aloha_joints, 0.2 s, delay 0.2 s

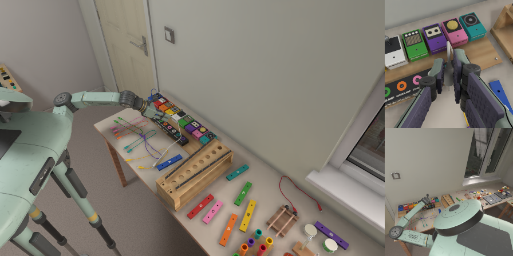R joints -19 94 76 120 108 62 -40, 610 -432 209, 29 -68 -68, -92 -40 1, 11. Torso joints 574. Base. Camera -392 -653 1108, 71 5 -70, 7 -100 -1
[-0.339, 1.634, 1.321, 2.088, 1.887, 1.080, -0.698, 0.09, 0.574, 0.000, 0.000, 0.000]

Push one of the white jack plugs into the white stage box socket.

[-0.246, 1.516, 1.478, 1.872, 2.021, 0.943, -0.586, 0.06, 0.574, 0.000, 0.000, 0.000]
